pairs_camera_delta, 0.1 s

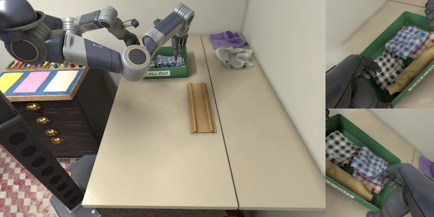R 62 -268 993, -1 78 62, 0 -62 78, 70, tips 15 4 124, 21 89 125, 4 89 125, -12 90 122, -28 91 109. L -142 -274 1018, 16 79 59, -30 60 -74, 70, tips 15 -4 124, 21 -89 125, 4 -89 125, -12 -89 122, -28 -92 108. Base. Camera 641, -7 -72 -70

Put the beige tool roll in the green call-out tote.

R: position x=-3 y=+8 z=-16 rotation rx=+1.7 ry=+1.5 rz=+1.6 grip=-1 thumb thumb_x=+0 thumb_y=+0 thumb_z=+0 index index_x=+0 index_y=-1 index_z=+0 middle middle_x=+0 middle_y=+0 middle_z=+0 ring ring_x=+0 ring_y=+0 ring_z=+0 little little_x=+0 little_y=+0 little_z=+0 | L: position x=-7 y=+2 z=-11 rotation rx=+1.6 ry=+1.4 rz=+0.9 grip=-1 thumb thumb_x=+0 thumb_y=+0 thumb_z=+0 index index_x=+0 index_y=+0 index_z=+0 middle middle_x=+0 middle_y=+0 middle_z=+0 ring ring_x=+0 ring_y=+0 ring_z=+0 little little_x=+0 little_y=+0 little_z=+0 | base forward=+0 left=+0 turn_left=+0.0
